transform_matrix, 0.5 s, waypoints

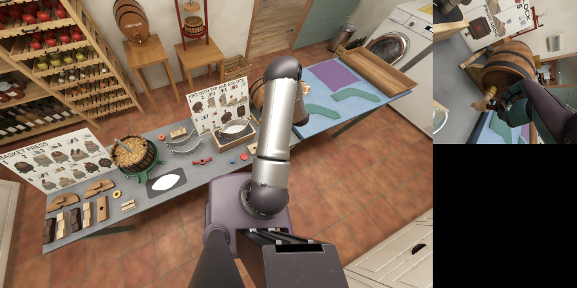R 563 -299 169, 24 -47 -85, 92 39 4, 8, tips 15 33 124, 23 57 126, 6 57 126, -10 42 58, -22 41 52. Base. Camera 6 151 911, 45 -1 -89, -2 -100 0
matrix: -0.311 0.920 0.240 0.563 0.792 0.390 -0.470 -0.299 -0.526 0.044 -0.849 0.169; gripper: 0.008; thumb: 0.015 0.033 0.124; index: 0.023 0.057 0.126; middle: 0.006 0.057 0.126; ring: -0.010 0.042 0.058; little: -0.022 0.041 0.052
base: 0.000 0.000 0.000

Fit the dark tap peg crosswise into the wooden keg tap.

matrix: -0.311 0.919 0.241 0.562 0.791 0.391 -0.470 -0.297 -0.526 0.045 -0.849 0.143; gripper: 0.000; thumb: 0.014 0.039 0.122; index: 0.023 0.054 0.124; middle: 0.006 0.054 0.125; little: -0.021 0.041 0.052
